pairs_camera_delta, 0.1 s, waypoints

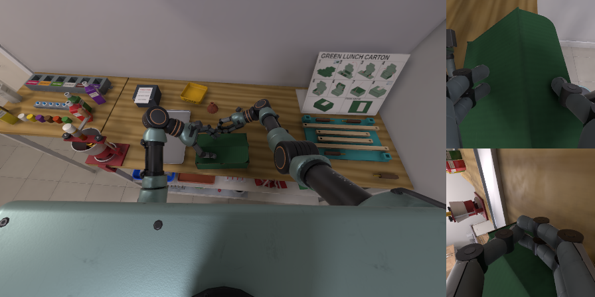R -22 -102 800, -85 30 43, 52 44 73, 0, tips 0 -4 145, 12 4 146, -12 4 146. L -36 -13 629, 77 35 54, -8 89 -46, 72, tips 0 45 145, 12 -44 146, -12 -44 146. Base. Head 1 63. Camera 724, 0 -45 -89

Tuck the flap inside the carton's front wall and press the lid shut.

R: position x=-3 y=+10 z=-5 rotation rx=-0.8 ry=-1.8 rz=-2.1 thumb thumb_x=+0 thumb_y=+2 thumb_z=-1 index index_x=+0 index_y=-2 index_z=-1 middle middle_x=+0 middle_y=-2 middle_z=+0 | L: position x=+1 y=+12 z=+3 rotation rx=+3.6 ry=-0.7 rz=-1.3 grip=+1 thumb thumb_x=+0 thumb_y=+0 thumb_z=+0 index index_x=+0 index_y=+0 index_z=+0 middle middle_x=+0 middle_y=-1 middle_z=+0 | base forward=+0 left=+0 turn_left=+0.0 | head pan=+0.2 tilt=+0.0
